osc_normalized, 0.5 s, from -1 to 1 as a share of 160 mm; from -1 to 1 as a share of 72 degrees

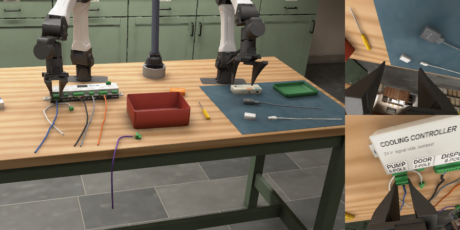R 327 -387 38, 27 6 -96, -19 98 1, 25. L 327 304 107, 51 -6 -86, -3 100 -9, 75. Camera 1971 -198 762, -89 13 -43, 12 99 6

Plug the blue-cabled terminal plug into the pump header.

[-0.028, -0.007, 0.006, -0.003, 0.019, -0.002, 0.61, 0.000, 0.000, 0.000, 0.000, 0.000, 0.000, -1.00]
